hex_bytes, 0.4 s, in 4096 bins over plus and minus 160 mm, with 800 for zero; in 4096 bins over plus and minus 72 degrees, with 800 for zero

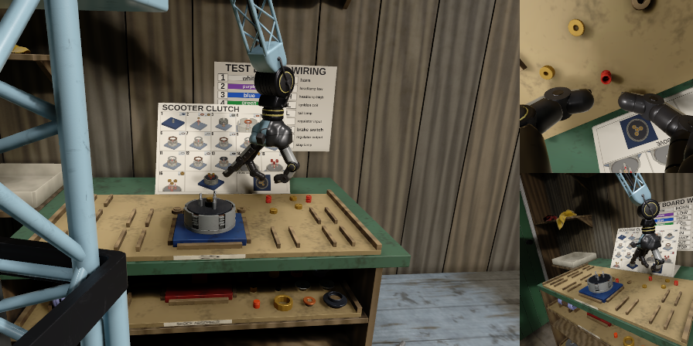R 40 325 1051, 0 100 0, -92 0 40, 26, tips 0 -26 158, 30 122 159, 0 23 160, -30 125 157. Camera 405, 1 28 96, 100 -4 0

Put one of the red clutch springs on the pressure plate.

7FA80082E800800800D3F800800800800800800800800800800800800
